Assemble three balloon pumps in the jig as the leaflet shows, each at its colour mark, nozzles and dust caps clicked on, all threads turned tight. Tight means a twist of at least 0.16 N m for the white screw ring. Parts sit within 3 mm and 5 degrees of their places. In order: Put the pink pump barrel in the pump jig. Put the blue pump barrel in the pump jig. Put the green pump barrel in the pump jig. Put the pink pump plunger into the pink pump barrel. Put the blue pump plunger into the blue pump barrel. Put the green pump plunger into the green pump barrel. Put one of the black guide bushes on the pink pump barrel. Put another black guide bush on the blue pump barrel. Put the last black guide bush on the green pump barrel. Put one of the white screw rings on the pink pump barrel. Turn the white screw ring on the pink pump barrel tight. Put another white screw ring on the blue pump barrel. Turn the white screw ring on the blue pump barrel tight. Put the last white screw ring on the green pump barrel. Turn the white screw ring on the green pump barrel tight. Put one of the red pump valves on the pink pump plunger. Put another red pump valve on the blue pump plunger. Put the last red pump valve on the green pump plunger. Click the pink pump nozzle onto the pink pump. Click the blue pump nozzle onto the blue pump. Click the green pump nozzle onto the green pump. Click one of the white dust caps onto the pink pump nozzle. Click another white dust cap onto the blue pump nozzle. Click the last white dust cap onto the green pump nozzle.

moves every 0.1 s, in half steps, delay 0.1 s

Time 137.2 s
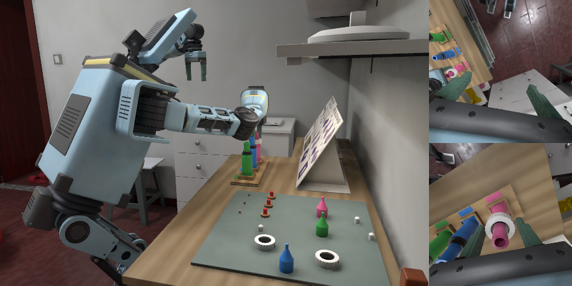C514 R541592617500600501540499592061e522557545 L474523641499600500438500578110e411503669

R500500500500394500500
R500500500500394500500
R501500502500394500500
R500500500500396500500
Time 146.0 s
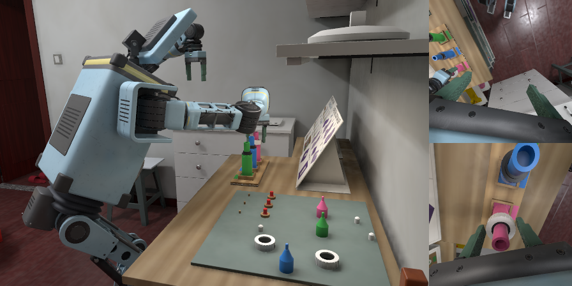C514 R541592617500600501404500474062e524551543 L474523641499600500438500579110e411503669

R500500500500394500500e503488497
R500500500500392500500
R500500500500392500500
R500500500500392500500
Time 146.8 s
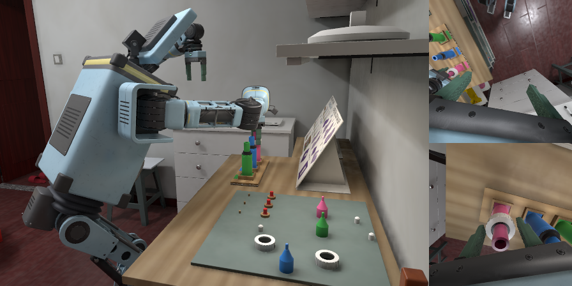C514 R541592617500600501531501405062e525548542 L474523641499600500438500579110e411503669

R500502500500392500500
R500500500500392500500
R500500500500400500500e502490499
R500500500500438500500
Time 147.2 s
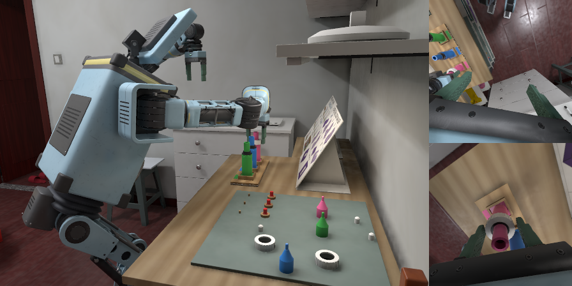C514 R541592617500600501590501456062e525547542 L474523641499600500438500579110e411503669

R502498499500478500500
R500500500
R500500500500500500460
R500500500500500500460
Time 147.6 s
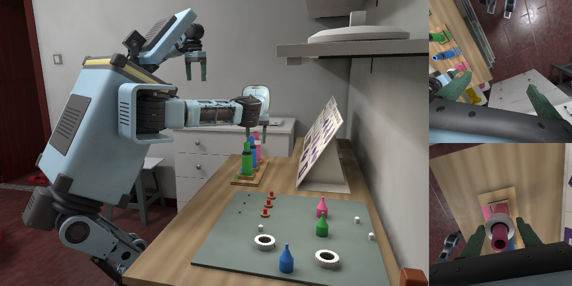C514 R541592617500600501596500474059e525546542 L474523641499600500438500578110e411503669

R500500500500500500460
R500500500500502500490
R500500500500508500490
R500500500500544500490
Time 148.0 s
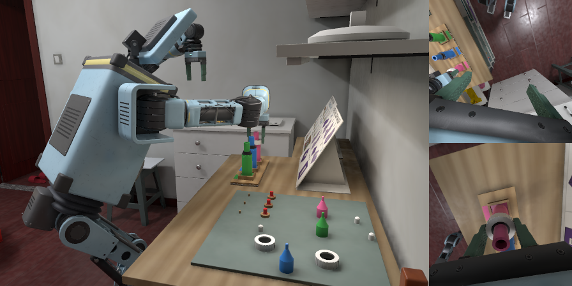C514 R541592617500600501596500473051e525546542 L474523641499600500438500578110e411503669

R500500500500586500500
R500500500500604500500
R500500500500608500500e500502500
R500500500500608500500
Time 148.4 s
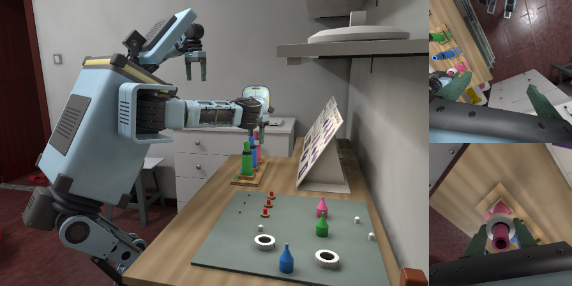C514 R541592617499600501562501422051e525547542 L474523641499600500438500579110e411503669

R500500500500608500500
R500500500500608500500
R500500500499608498500e499504503
R500500500499608498500
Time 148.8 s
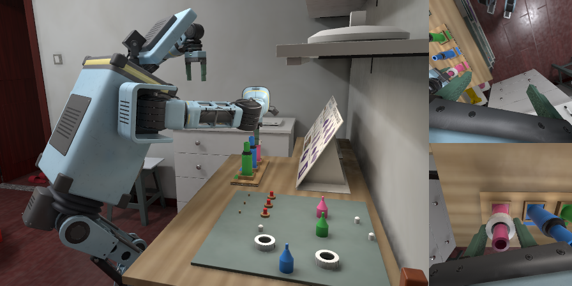C514 R541592617499600501486501401051e525548542 L474523641499600500438500579110e411503669

R501500502500608500500
R501502502500608500500
R500502500500608500500e500504500
R500500500502608499500
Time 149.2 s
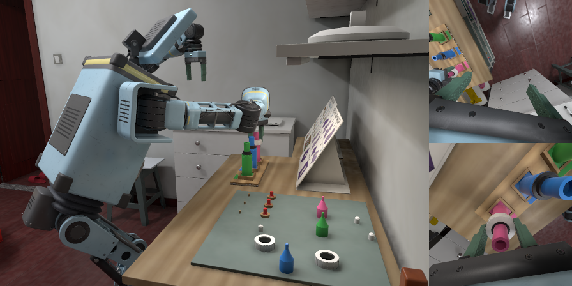C514 R541593617499600500419500441051e524550543 L474523641499600500438500579110e411503669

R500500500502608499500
R501500502500608500500
R501500502500608500500
R500500500499608498500e498504501
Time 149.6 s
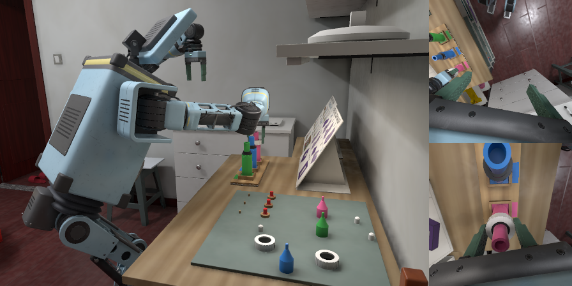C514 R541593617499600501402499518051e524552543 L474523641499600500438500578110e411503669

R502500499499608498500
R502500499500608500500
R502502499500608500500
R500502500499608498500e498508501
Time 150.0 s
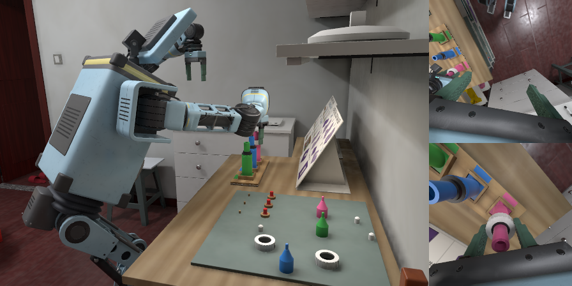C514 R541593617499600501445499584051e523553543 L474523641499600500438500578110e411503669

R500500500499608498500
R502500499500608500500
R502500499500608500500
R500500500500608500500
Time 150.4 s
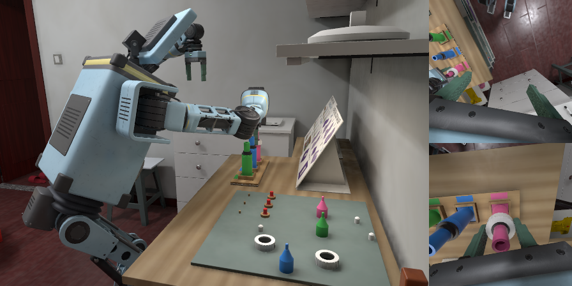C514 R541593617499600501523499597051e522556544 L474523641499600500438500578110e411503669

R500502500499608498500e497506503
R500500500499608498500
R500500500500608500500
R500502500500608500500
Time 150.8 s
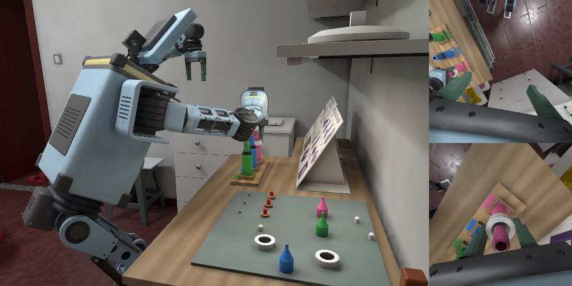C514 R541593617500600501586500550051e521558545 L474523641499600500438500579110e411503669

R500502500500602500500
R502500499500564500500
hold
hold
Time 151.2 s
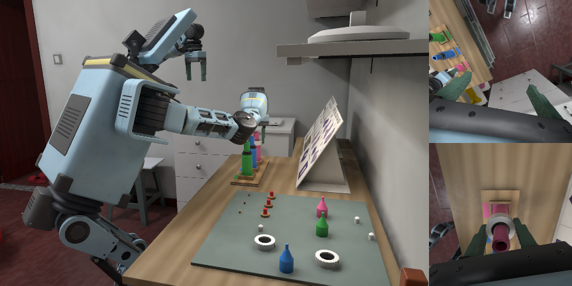C514 R541593617499600500600501494051e520561546 L474523641499600500438500579110e411503669

R500500500
R500500500500500500510
hold
R500500500500494500500
R500498500501456497500
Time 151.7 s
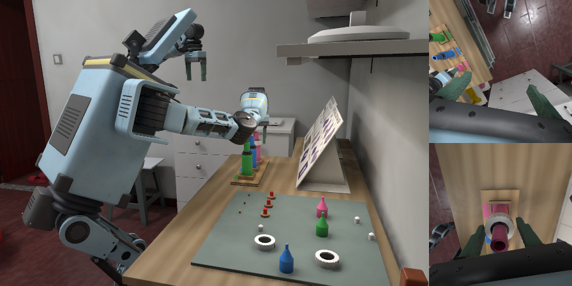C514 R541593617499600500600501494061e520561546 L474523641499600500438500578110e411503669

R500498500501414497500e511484489
R500500500500396500500
R500502500498392501500
R500500500500392500500
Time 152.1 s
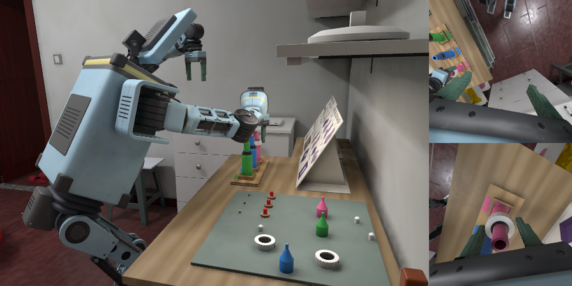C514 R541593617500600501589499545061e521558545 L474523641499600500438500578110e411503669

R500500500500392500500
R500500500500392500500
R500500500500392500500e507484495
R500500500500392500500
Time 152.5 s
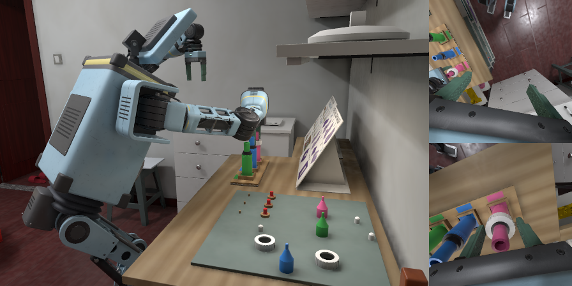C514 R541593617500600501529499596061e522557544 L474523641499600500438500578110e411503669

R500500500500392500500
R500500500498392501500
R500498500500394500500
R500500500500394500500e505486496
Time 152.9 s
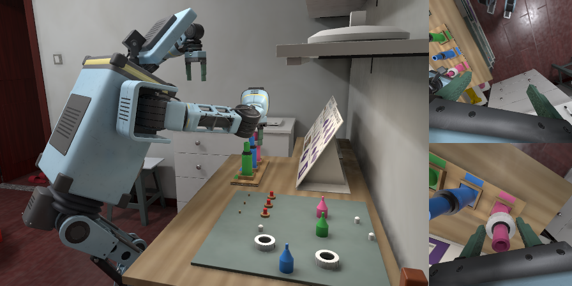C514 R541593617500600501450499587061e523554543 L474523641499600500438500579110e411503669

R500502500500392500500
R500500500500392500500
R500500500500392500500
R500500500500392500500
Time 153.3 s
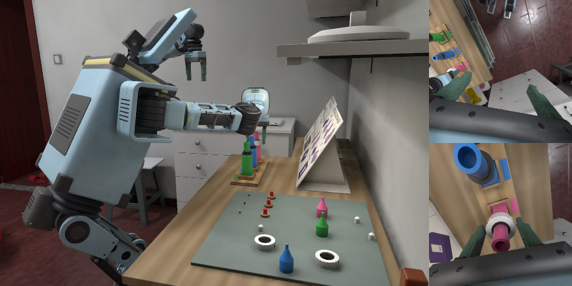C514 R541593617500600501403500525061e524552542 L474523641499600500438500578110e411503669

R500500500500392500500e504488499
R500500500500392500500
R500498500500392500500
R500498500500392500500
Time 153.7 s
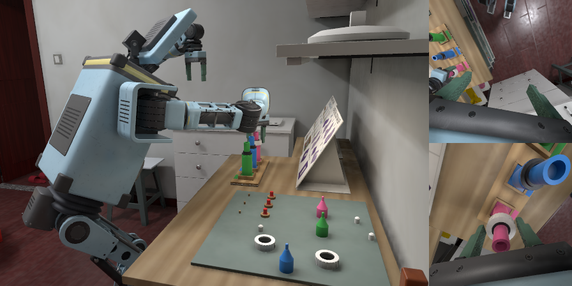C514 R541593617499600501416500446061e524550542 L474523641499600500438500578110e411504669

R500500500500392500500
R500502500500392500500e502488499
R500500500500392500500
R500498500502392499500
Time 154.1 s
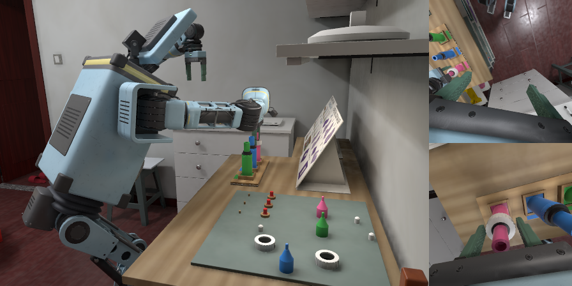C514 R541593617499600500481500402061e525548542 L474523641499600500438500579110e411503669

R500500500502392499500
R502500499500392500500
R500500500500392500500
R500500500500392500500e501490497
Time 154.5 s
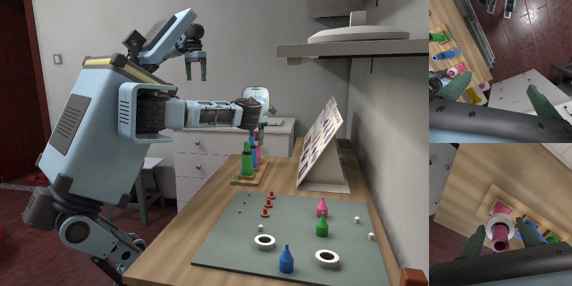C514 R541593617500600501558501418061e525547542 L474523641499600500438500579110e411503669

R500500500500400500500
R500500500500438500500
R500502500500478500500
R500500500
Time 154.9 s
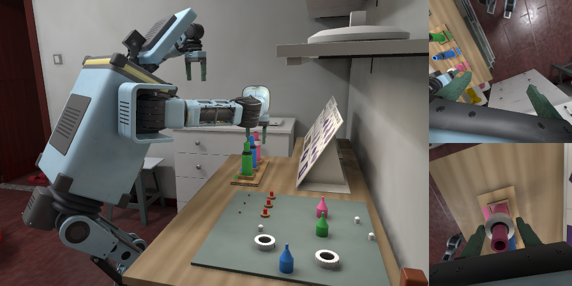C514 R541593617500600500596501472061e525546542 L474523641499600500438500579110e411503669

R500500500500500500460
R500500500500500500460
R500500500500500500460
R500500500500502500490
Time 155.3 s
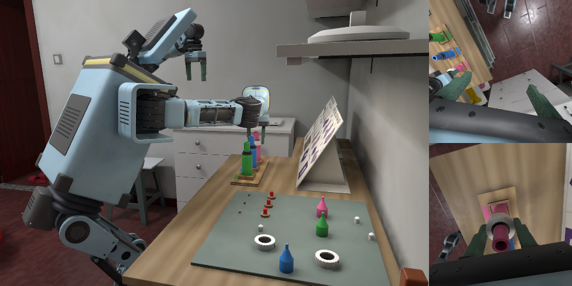C514 R541593617500600500597501474051e525546542 L474523641499600500438500578110e411503669

R500500500500508500490
R500500500500544500490
R500500500500582500500
R500500500500602500500e501500502
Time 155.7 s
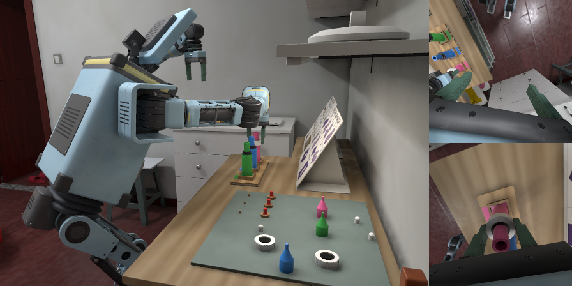C514 R541593617499600501592501461051e525546542 L474523641499600500438500578110e411503669

R500500500500606500500
R500500500500604500500
R500500500499604498500
R500500500499604498500
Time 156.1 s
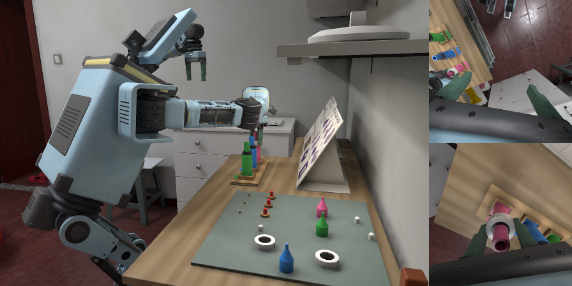C514 R541593617499600501538501408051e525547542 L474523641499600500438500578110e411503669

R500500500500606500500e500502500
R502500499500606500500
R502500499500604500500
R500500500499604498500
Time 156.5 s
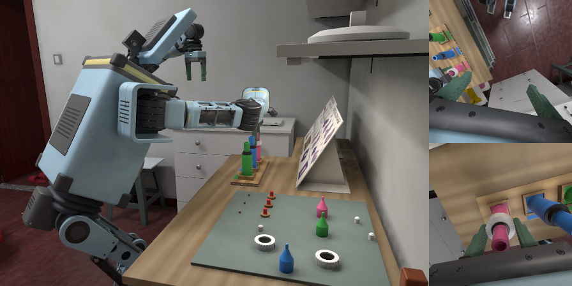C514 R541593617499600501461500408051e525549542 L474523641499600500438500578110e411503669

R500500500499604498500
R500500500499604498500e500502500
R503500501500606500500
R503500501500606500500
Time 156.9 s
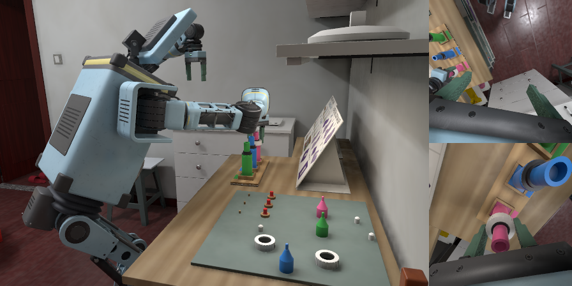C514 R541593617500600501408500462051e524550542 L474523641499600500438500578110e411503669

R502500499499604498500
R500500500499604498500
R500500500500606500500e498506501
R502500499500606500500
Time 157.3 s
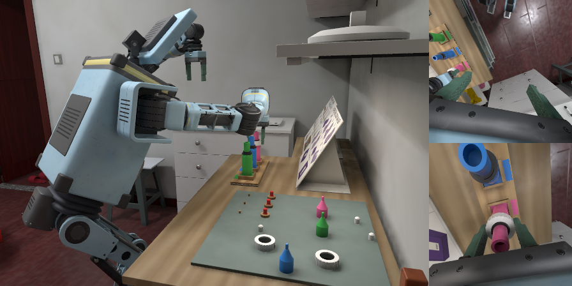C514 R541593617499600501408499538051e524553543 L474523641499600500438500578110e411503669

R502500499499604498500
R500500500499604498500
R500500500499602498500e498506501
R502500499500580500500
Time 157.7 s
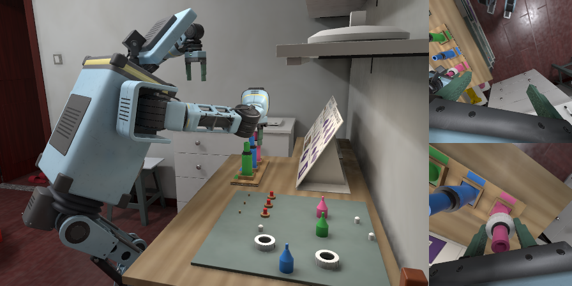C514 R541593617499600501462499593051e523555543 L474523641499600500438500579110e411503669

R502500499500558500500
R500500500499548498500
R500500500499546498500
R500500500500546500500
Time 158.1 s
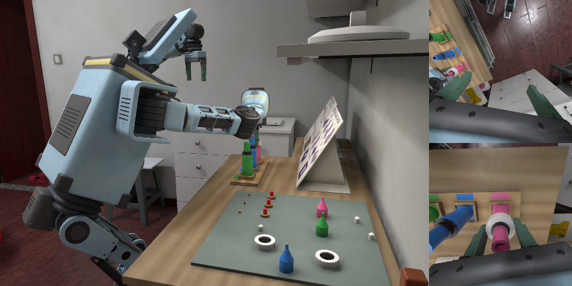C514 R541593617500600501511499599051e523556544 L474523641499600500438500578110e411503669

R500500500500548500500
R500500500500548500500
R500500500500546500500
R500500500500486500500
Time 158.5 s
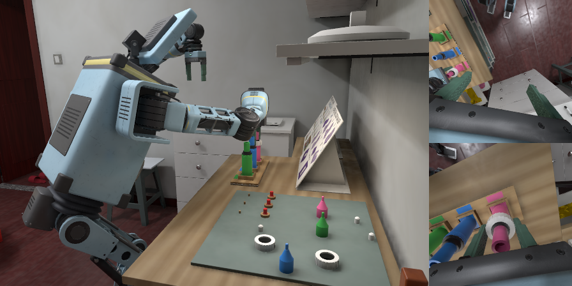C514 R541594617500600501544499590051e522557544 L474523641499600500438500578110e411503669

hold
hold
hold
hold
R500500500500498500515
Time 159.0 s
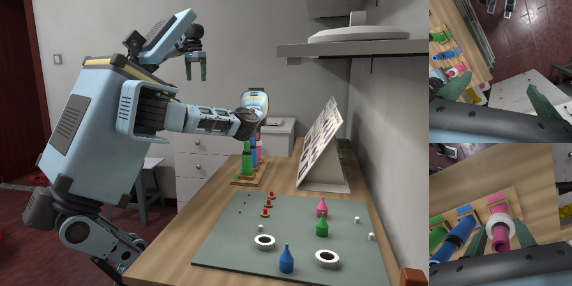C514 R541594617500600501539499592051e522557544 L474523641499600500438500579110e411503669

hold
hold
hold
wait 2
R499472498e506478498
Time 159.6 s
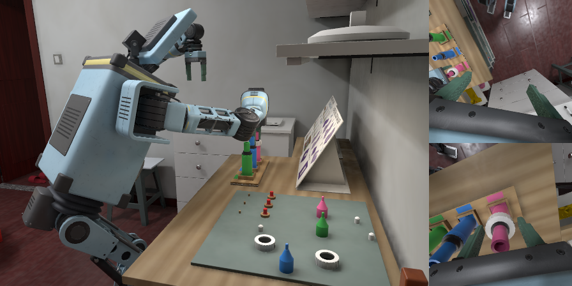C514 R541594617500600501539499592066e522557544 L474523641499600500438500578110e411503669

R500442494e513454495
R499424475e525438469
R497424452500498500500e532436449
R495442427500496500500e536442422
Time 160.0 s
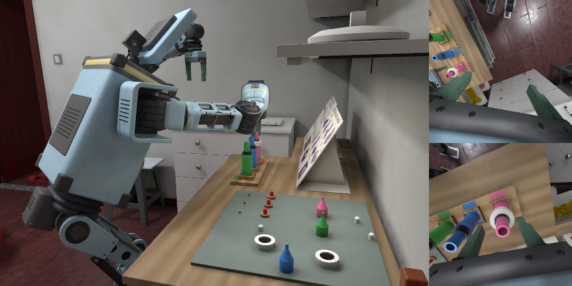C514 R541583615500600501538499592066e525549541 L474524641499600500438500578110e411504669

R493468409e535452401
R493492398501496502500e529462386
R491504394501494502500e520484385
R489512395499496503500e511504395
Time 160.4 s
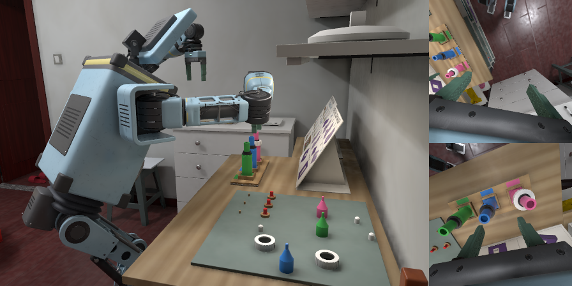C514 R540575597501600501536498593066e532538521 L474523641499600500438500579110e411503669

R491514394499496503500e503510396
R491514394498496501500
R491514394498496501500
R489514395498494501500
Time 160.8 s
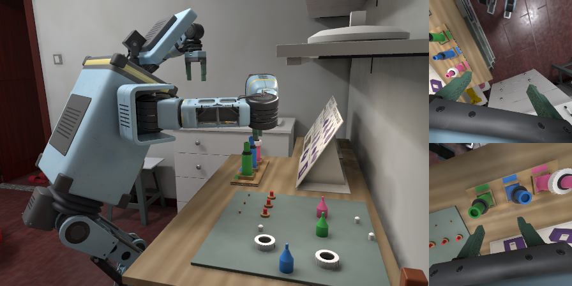C514 R538578574501600501533499594066e534539498 L474523641499600500438500579110e411503669

R490514397
R492516396501496502500
R492516396501496502500
R489516395498496501500
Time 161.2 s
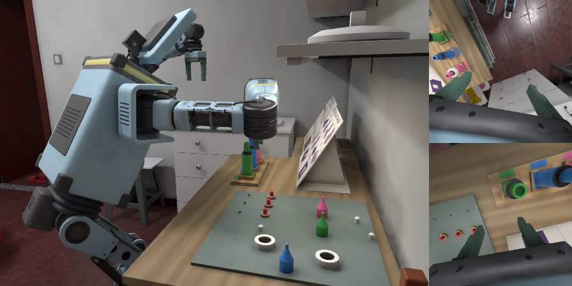C514 R537581551500600501530499596066e529541475 L474523641499600500438500578110e411503669

R490514397498494501500
R491514398
R492514396500496500500
R492516396500496500500
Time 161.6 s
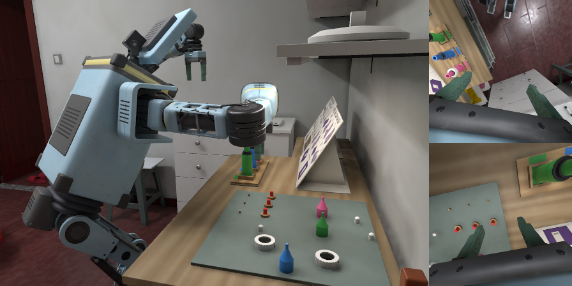C514 R535584529500600501526499596066e517540454 L474523641499600500438500578110e411503669

R490516397498496501500
R490516397498496501500
R491516398500494500500
R491514398e410484449
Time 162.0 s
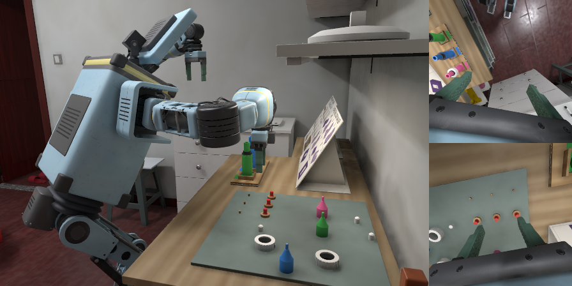C514 R534588506500600501523499597066e499536437 L474523641499600500438500578110e411503669

R491514398500496500500
R493516398500496500500
R490516397498496501500
R490514397498496501500e423490478
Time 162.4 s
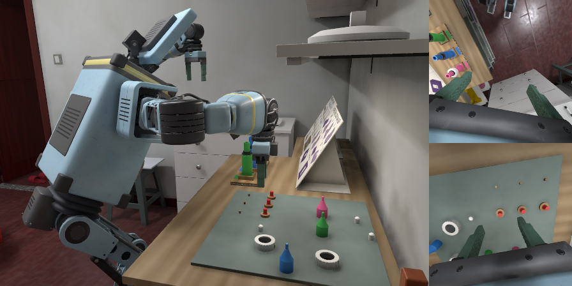C514 R532591484501600501520499598066e479532427 L474523641499600500438500578110e411503669

R490516397500496500500e430496484
R490520397500496500500e436494488
R492524400499496498500e446496493
R492536407497496499500e460500496
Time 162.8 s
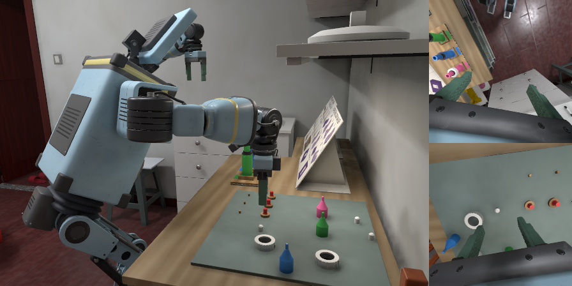C514 R531595461500600501516499599066e464530423 L474523641499600500438500579110e411503669

R494546417498496501500e473504497
R496550444
R497546471
R499528492
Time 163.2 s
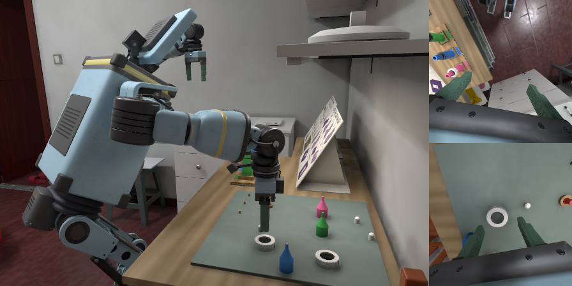C514 R530604444500600501514499599066e458531422 L474523641499600500438500578110e411504669

R501510497
hold
hold
R500520500
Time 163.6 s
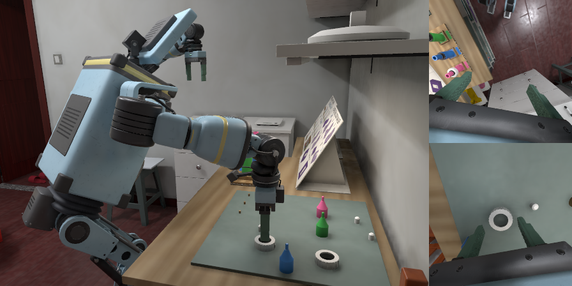C514 R530608443500600501514499599066e458531422 L474523641499600500438500578110e411503669

R500540500
R501544502
R501534502e511512500
R500520500
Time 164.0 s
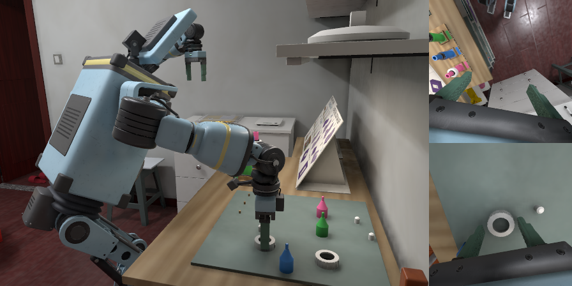C514 R530615443500600500514499599066e460532422 L474523641499600500438500579110e411503669

hold
hold
R500498500500500500460
R500500500500500500460
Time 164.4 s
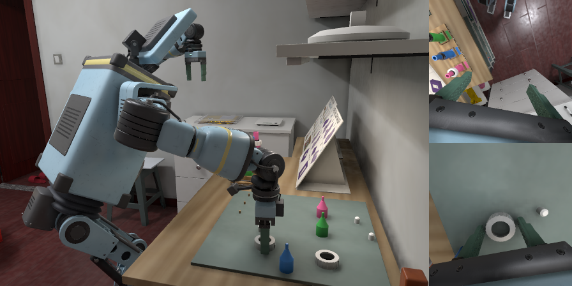C514 R530617443500600500514500599066e461533422 L474523641499600500438500579110e411503669

R500500500500500500460
R500500500500500500460
R500500500500500500490
R500500500500500500490
R500500500500500500490
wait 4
R500472504
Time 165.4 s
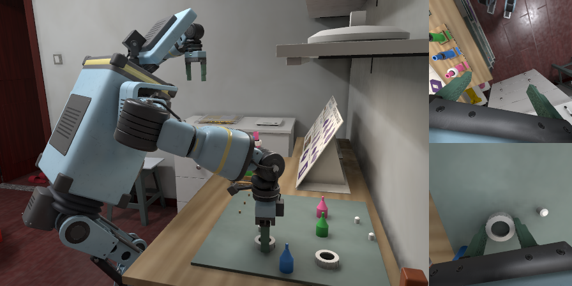C514 R530617443501600500514499599051e461533422 L474523641499600500438500578110e411503669

R501442513
R502426533e489490500
R503426559e500494500
R506438581e522496502
